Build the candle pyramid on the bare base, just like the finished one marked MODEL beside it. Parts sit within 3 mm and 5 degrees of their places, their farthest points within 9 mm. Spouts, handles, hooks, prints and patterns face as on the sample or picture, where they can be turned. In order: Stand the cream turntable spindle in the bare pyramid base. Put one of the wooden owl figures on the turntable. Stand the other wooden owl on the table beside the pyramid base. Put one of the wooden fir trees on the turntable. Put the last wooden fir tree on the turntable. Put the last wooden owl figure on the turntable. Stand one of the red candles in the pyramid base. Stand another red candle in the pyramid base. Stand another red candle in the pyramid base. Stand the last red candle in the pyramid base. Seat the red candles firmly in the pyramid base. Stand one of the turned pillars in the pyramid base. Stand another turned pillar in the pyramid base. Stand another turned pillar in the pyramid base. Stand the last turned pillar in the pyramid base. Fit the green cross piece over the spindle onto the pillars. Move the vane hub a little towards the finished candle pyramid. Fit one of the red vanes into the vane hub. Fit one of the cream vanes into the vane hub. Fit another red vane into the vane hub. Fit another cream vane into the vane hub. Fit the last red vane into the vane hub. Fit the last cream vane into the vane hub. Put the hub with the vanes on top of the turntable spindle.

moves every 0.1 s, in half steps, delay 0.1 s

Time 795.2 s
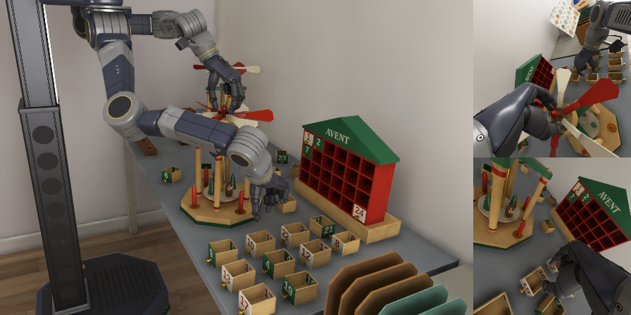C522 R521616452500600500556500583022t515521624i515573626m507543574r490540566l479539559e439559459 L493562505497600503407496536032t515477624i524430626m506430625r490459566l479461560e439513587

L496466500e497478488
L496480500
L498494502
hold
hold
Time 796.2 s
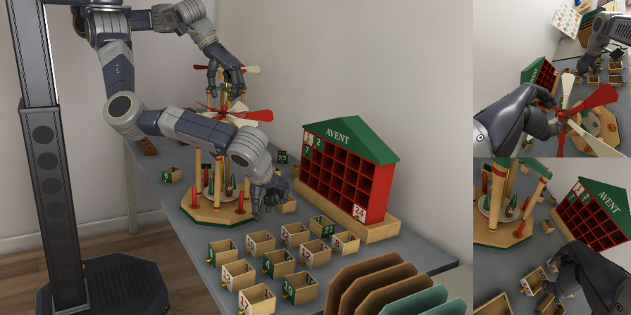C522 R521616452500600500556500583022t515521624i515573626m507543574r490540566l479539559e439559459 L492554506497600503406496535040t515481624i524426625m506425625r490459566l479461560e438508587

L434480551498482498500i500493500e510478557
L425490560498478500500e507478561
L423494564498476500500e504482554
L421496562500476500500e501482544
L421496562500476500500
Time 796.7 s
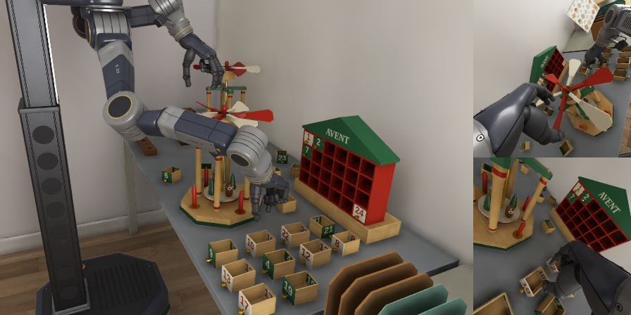C522 R520616452500600500556500583022t515521624i515573626m507543574r490540566l479539559e439559459 L474550521499600501401499517060t515491624i524416625m506416625r490459566l479461560e440503602

L421496562500476500500
L423496560500476500500
L432496553500480500500e496486522
L447498540500484500500
L468498526500490500500
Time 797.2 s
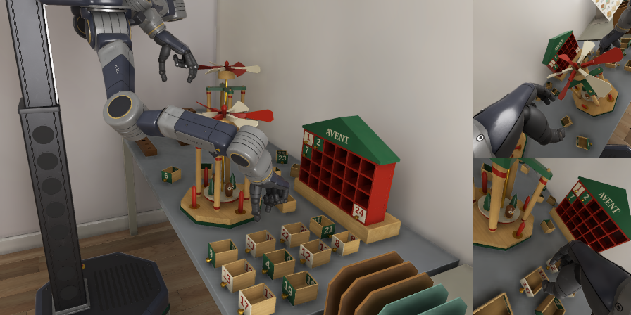C522 R520616452500600500556500583022t515521624i515573626m507543574r490540566l479539559e439559459 L455549536500600500400500496060t515491624i524416625m506416625r490459566l479461560e440499612

L485498511
hold
hold
hold
hold
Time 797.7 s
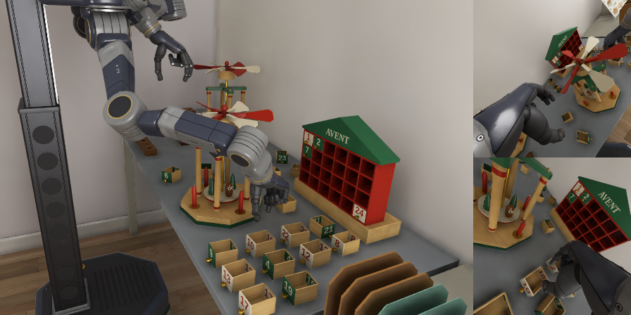C522 R521616452500600500556500583022t515521624i515573626m507543574r490540566l479539559e439559459 L452549538500600500400500493060t515491624i524416625m506416625r490459566l479461560e440499614

L496500500
hold
L498500500
hold
hold
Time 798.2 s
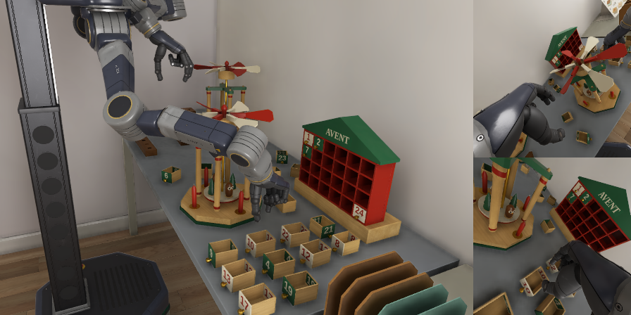C522 R520616452500600500556500583022t515521624i515573626m507543574r490540566l479539559e439559459 L452549538500600500400500493060t515491624i524416625m506416625r490459566l479461560e440499613

hold
hold
hold
hold
hold
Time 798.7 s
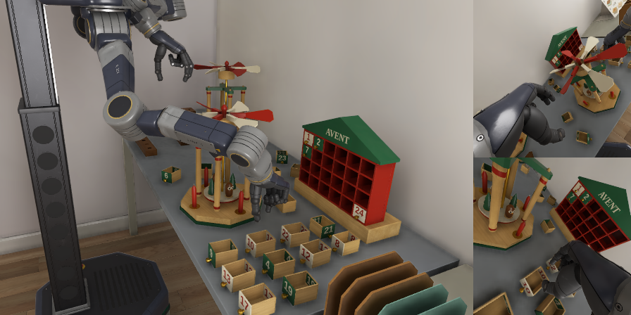C522 R520616452500600500556500583022t515521624i515573626m507543574r490540566l479539559e439559459 L452549538500600500400500493060t515491624i524416625m506416625r490459566l479461560e440499613

done
